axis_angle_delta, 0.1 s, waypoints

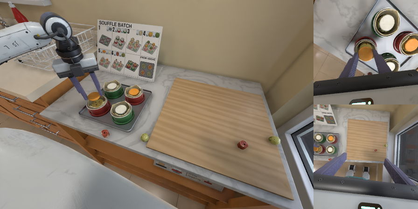R 348 -51 536, 34 0 -94, 0 -100 0, 128. L 373 450 100, 0 0 -100, 76 -65 0, 51. Head 25 48. Camera 141 33 464, 61 28 -74, 42 -91 0

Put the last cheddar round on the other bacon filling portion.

right position: 0.0 -0.1 0.0; rotation: -0.01 0.02 1.00 0.4
left position: 0.0 0.0 -2.9; gripper: 4.7
head: -0.1 0.0
